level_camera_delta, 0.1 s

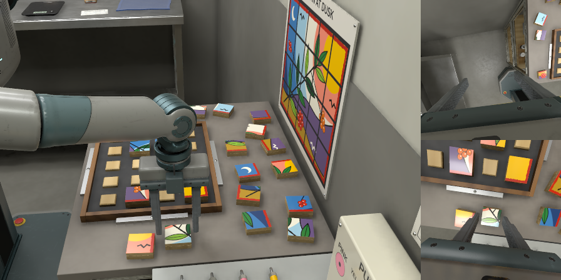R -71 634 656, -1 100 0, 100 1 10, 64. L -191 362 1499, 0 100 0, 10 0 -99, 128. Base. Camera 673, 0 54 84, 100 0 0

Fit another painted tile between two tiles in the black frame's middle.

R500522499 L500500500500500500500 B500500500
